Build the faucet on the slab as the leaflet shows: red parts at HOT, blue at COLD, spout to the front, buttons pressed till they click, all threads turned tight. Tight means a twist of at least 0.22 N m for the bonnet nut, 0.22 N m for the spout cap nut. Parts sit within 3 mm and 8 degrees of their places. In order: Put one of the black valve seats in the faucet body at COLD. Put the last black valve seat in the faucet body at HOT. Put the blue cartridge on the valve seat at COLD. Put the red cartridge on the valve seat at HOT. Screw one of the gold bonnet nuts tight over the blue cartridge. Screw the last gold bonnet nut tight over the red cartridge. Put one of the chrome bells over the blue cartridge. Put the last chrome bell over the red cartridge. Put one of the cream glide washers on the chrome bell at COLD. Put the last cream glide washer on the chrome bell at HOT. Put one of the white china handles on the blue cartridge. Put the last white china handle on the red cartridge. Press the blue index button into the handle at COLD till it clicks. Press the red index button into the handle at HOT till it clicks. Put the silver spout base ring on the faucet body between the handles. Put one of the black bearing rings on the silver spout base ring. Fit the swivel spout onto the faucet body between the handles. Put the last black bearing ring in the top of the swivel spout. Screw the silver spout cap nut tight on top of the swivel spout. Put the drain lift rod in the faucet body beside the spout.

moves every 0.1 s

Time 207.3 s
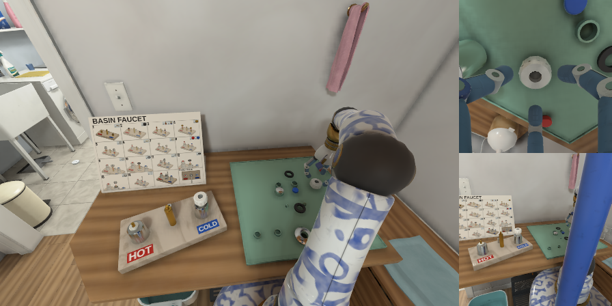C539 R588624372498600499474500596056t500464647i531518647m469518647e554542300

R498519500
R499518500
R500514500
R500509500
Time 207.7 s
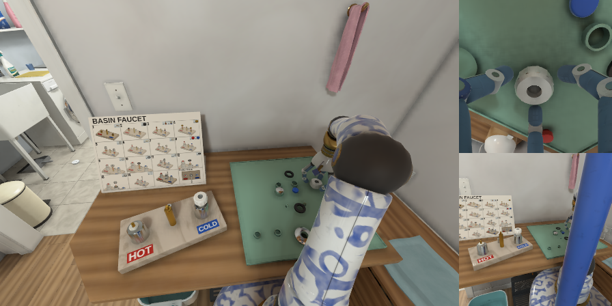C539 R587631372498600499474500597056t500464647i531518647m469518647e555543302

R500505500
hold
hold
Rt500503500i497499500m503498500
Rt500505500i495498500m505497500
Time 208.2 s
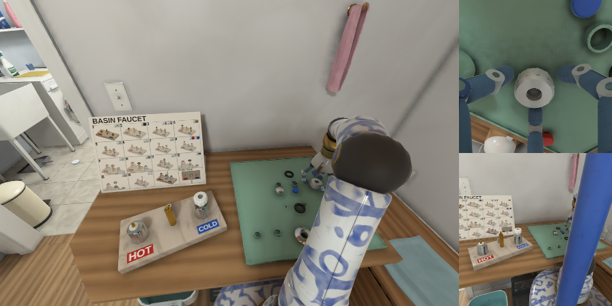C539 R587632372498600499474500597055t500465647i531518647m469518647e555543302

Rt500505500m505497500
Rt500505500i495497500m505497500
Rt500505500i496497500m505497500
Rt500505500i496497500m505497500
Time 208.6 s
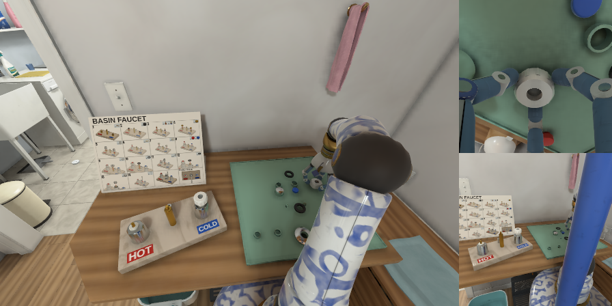C539 R587632372498600499474500597042t500471647i525514647m475514647e555543302

Rt500499500i495497500m501500500
Rt500501500i499500500m502499499
Rt500507498i492496497m510494496
Rt500513495i487493494m516491493
Rt500513495i486492493m516491493
Ri487492494
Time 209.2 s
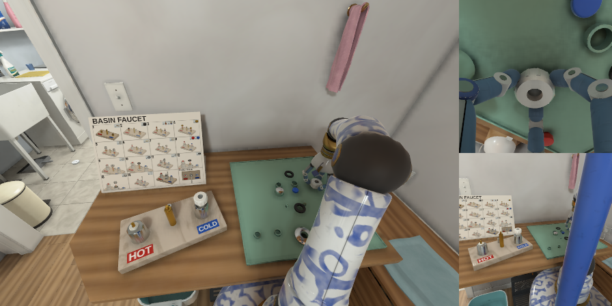C539 R587632372498600499474500597038t500473646i522513646m476514647e555543302

Rt500511496m515490493
hold
hold
R497491499
R491484497
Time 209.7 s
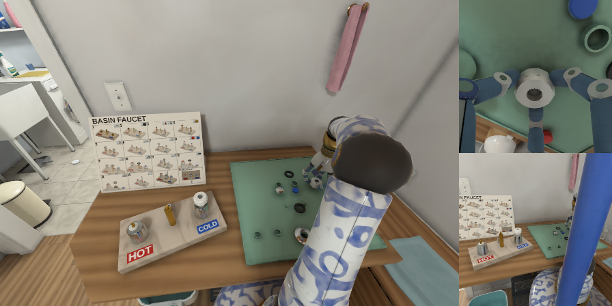C539 R586630371498600500474500597038t500472646i523513646m477514647e555542301

R475480491m514489494
R459480486500501500500t500512496i486492494m515489493
R447479482500502500500t500514495i484491493m517488492
R442481481t500516494i483490492m519487491
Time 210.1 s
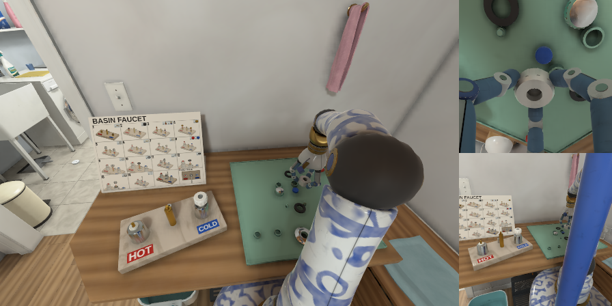C539 R568621365499600500475500597038t500472646i522513646m476514647e546536292

R441483480500501501500i482490491m520486490
R441484480500502501500
R440484480
R440484480499502501500
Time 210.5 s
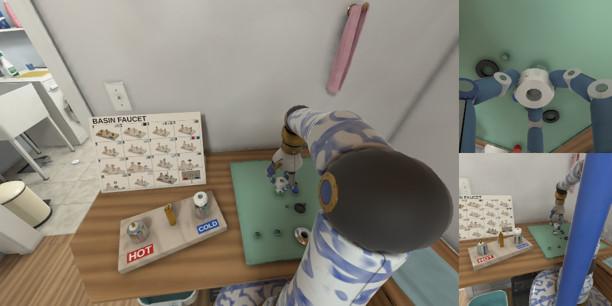C539 R543615356499600500477499597038t500472646i522513646m476513647e537532278

R441484480499502501500
R441484480499502501500
R439484480500502501500
R440485480500502501500
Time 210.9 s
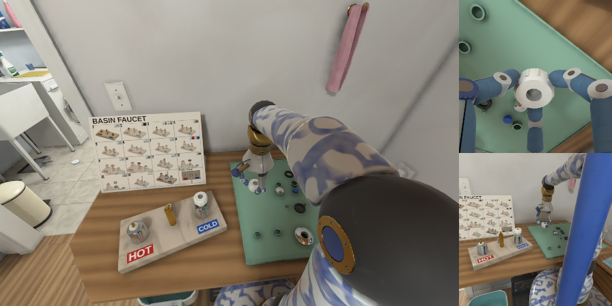C539 R518608347499600501481499598038t500472646i522513646m476513647e533531268

R440484480499502501500
R440484480499502501500
R440484480500503502500
R439484480
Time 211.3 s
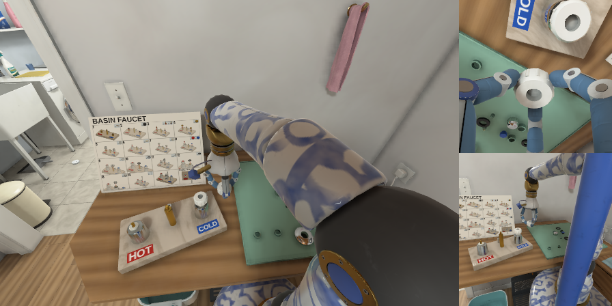C539 R492601338499600500484499599038t500472646i522513646m476513647e531531265

R439484480499502501500
R439484480499502501500
R440484480500502501500i483489492
R439485480500502502500
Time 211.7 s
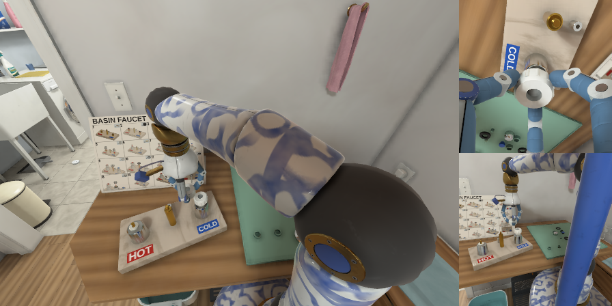C539 R467594328500600500487500599038t500472646i522513646m476513647e528532272

R439487480499502502500
R439489480
R440497480500501501500
R444507482500502501500
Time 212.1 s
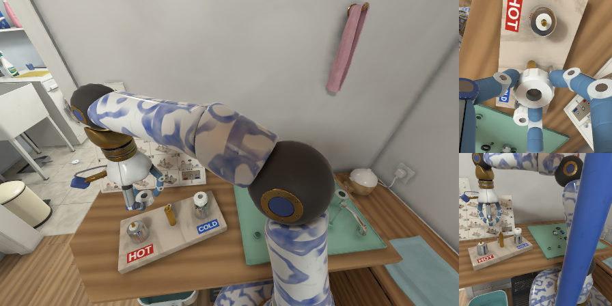C539 R442592319500600500489500599038t500472646i522512646m476513647e518536286

R456520486e475514523
R471529491500501502500e484510515
R486527496
R495520498
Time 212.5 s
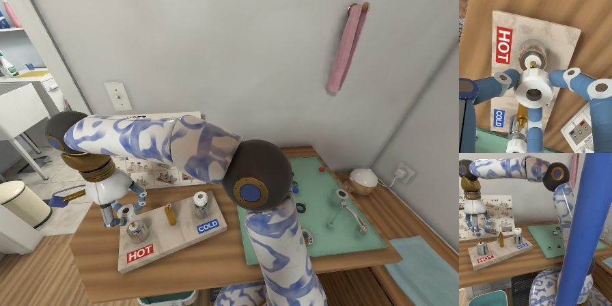C539 R431602316499600500491500600038t500472646i522512646m476513647e510540293

R499510500
hold
hold
hold
R500504499499500499500
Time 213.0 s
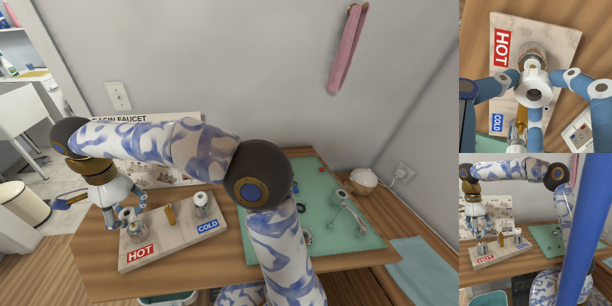C539 R431604316498600500491500600038t500472646i522512646m476513647e510540293

R500508498
R499510498499500499500
R500509499
R500510500i484489492m519486490
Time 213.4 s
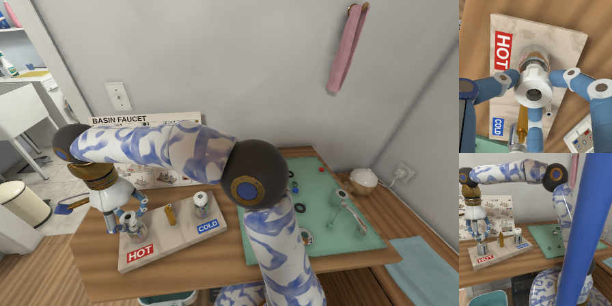C539 R431608315500600498491502600038t500472646i522512646m476513647e509541294

R500510500
R500508500
R500506500
R501504500
